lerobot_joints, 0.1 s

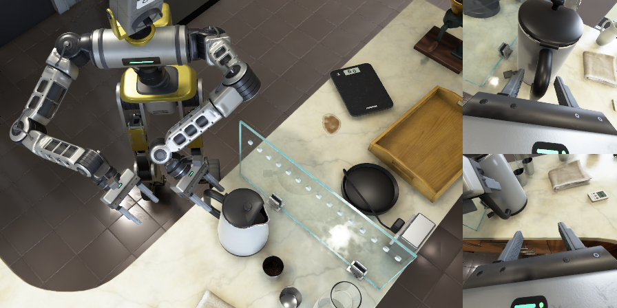R joints 68 31 -63 97 -112 52 5, 557 9 134, 47 67 -58, 82 -58 0, 71. L joints 117 19 -123 94 -107 95 126, 538 207 152, 42 65 -63, 83 -55 -1, 61. Torso joints 438. Camera 1080 254 1334, -50 1 -86, 5 100 -2
{"right_j1.pos": 67.6, "right_j2.pos": 30.6, "right_j3.pos": -63.1, "right_j4.pos": 96.5, "right_j5.pos": -112.1, "right_j6.pos": 51.5, "right_j7.pos": 4.9, "right_grip.pos": 65, "left_j1.pos": 116.8, "left_j2.pos": 18.7, "left_j3.pos": -123.4, "left_j4.pos": 94.5, "left_j5.pos": -106.9, "left_j6.pos": 95.4, "left_j7.pos": 126.4, "left_grip.pos": 55, "t1.pos": 438.4}

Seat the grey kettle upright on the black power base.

{"right_j1.pos": 67.6, "right_j2.pos": 30.5, "right_j3.pos": -63.2, "right_j4.pos": 96.5, "right_j5.pos": -112.1, "right_j6.pos": 51.5, "right_j7.pos": 4.9, "right_grip.pos": 65, "left_j1.pos": 114.5, "left_j2.pos": 19.0, "left_j3.pos": -125.7, "left_j4.pos": 93.1, "left_j5.pos": -110.1, "left_j6.pos": 93.8, "left_j7.pos": 127.3, "left_grip.pos": 55, "t1.pos": 438.4}
